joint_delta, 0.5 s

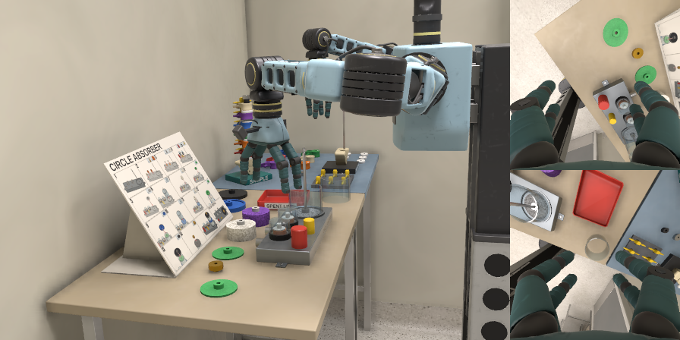R joints 96 79 -76 126 -77 104 -65, 364 -295 288, 0 1 -100, 42 -91 0, 54, tips 19 -35 131, 19 35 131, -19 34 131, -19 -35 131. L joints 124 81 -117 130 -83 91 19, 362 298 228, 1 0 -100, 87 -49 0, 105, tips 19 60 131, 19 -61 131, -19 -60 131, -19 60 131. Torso joints 772. Base. Camera 69 1327 506, 29 -93 -23, -96 -29 -5

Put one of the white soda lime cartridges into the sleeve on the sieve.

R500500500500500500500501t500500500m500501500r500499500 L489504495497495490472499t500500500i500500500m500500500r500500500 B500500500
